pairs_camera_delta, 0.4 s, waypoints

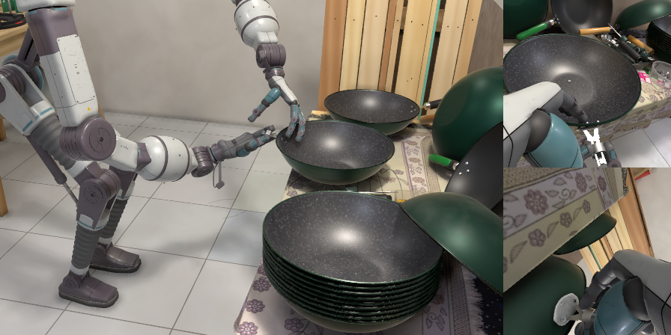R 54 -101 1751, 69 -26 -67, 57 -37 73, 17, tips 22 39 153, 30 75 154, 6 77 154. L 67 -136 1758, -44 89 -10, -89 -41 23, 119, tips 20 14 152, 28 -119 154, 5 -151 151. Base. Camera 1347, 2 -89 -46

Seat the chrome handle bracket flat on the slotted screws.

R: position x=+0 y=+0 z=-2 rotation rx=-0.1 ry=+0.2 rz=+0.0 grip=-15 thumb thumb_x=+1 thumb_y=+15 thumb_z=-4 index index_x=-1 index_y=-8 index_z=-2 middle middle_x=+1 middle_y=-8 middle_z=-3 | L: position x=+3 y=+2 z=+4 rotation rx=+0.4 ry=-0.3 rz=+0.3 thumb thumb_x=+0 thumb_y=-1 thumb_z=+0 index index_x=+2 index_y=+5 index_z=+2 middle middle_x=+0 middle_y=+0 middle_z=-1 | base forward=+1 left=+0 turn_left=+0.0
